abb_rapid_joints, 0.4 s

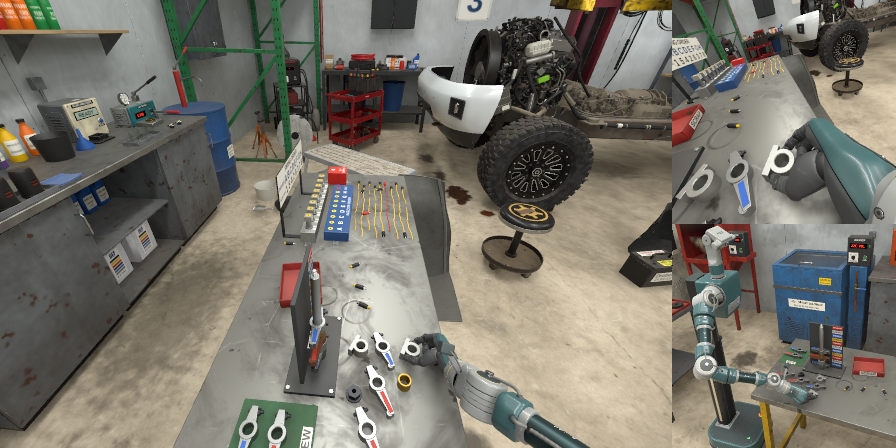R joints 27 50 -58 86 -3 -18 127, 604 -197 819, 39 65 -65, 86 -51 1, 19, tips 15 23 124, 14 69 125, 6 45 63, -10 43 56, -22 42 51. Torso joints 767. Base. Camera 143 -5 1508, 84 0 -55, 0 -100 0
MoveAbsJ [27.0,50.3,-57.7,86.1,-3.0,-17.8,127.0], vmax, fine, tool0;
g_MoveTo 18.8;
Set_thumb [15.1,23.1,124.2];
Set_index [14.5,68.7,125.2];
Set_middle [6.5,45.1,62.6];
Set_ring [-10.0,43.4,55.7];
Set_little [-21.9,41.9,51.0];
Set_torso [766.5];
Set_base [0.0,0.0,0.0];

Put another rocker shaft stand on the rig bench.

MoveAbsJ [26.8,50.0,-57.6,85.8,-3.1,-17.8,126.9], vmax, fine, tool0;
g_MoveTo 20.6;
Set_thumb [15.4,21.2,124.3];
Set_index [14.5,70.4,125.3];
Set_middle [6.5,45.1,62.5];
Set_ring [-10.1,43.7,55.5];
Set_little [-21.3,41.1,51.3];
Set_base [0.1,0.0,0.0];
